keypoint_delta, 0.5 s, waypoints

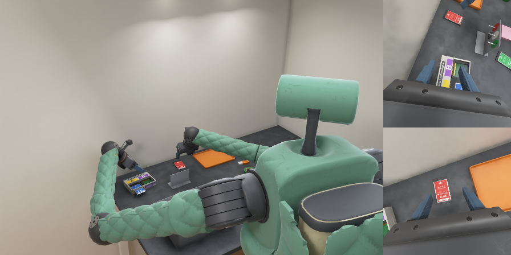R -56 1071 1718, -21 86 47, 91 0 42, 73. L -295 1063 1586, 54 75 37, 57 -1 -82, 58. Base. Camera 1150, -1 46 89, 100 2 0

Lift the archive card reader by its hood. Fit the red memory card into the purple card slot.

R487524505497502495505500500 L494511506497504497497504497 B500500500
